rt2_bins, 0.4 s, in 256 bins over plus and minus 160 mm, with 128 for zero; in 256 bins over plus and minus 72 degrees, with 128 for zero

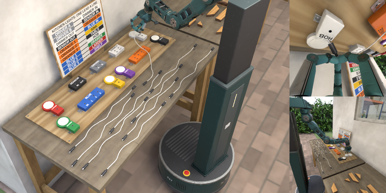R 632 13 87, 23 58 -78, -36 80 48, 0, tips 0 -5 136, 7 4 137, -7 4 137. Base. Camera -770 1224 1346, 51 -48 -71, -68 -74 1

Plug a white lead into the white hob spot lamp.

0 127 128 127 129 127 128 248 128 126 129 130 130 130 127 129 131 128 128 128
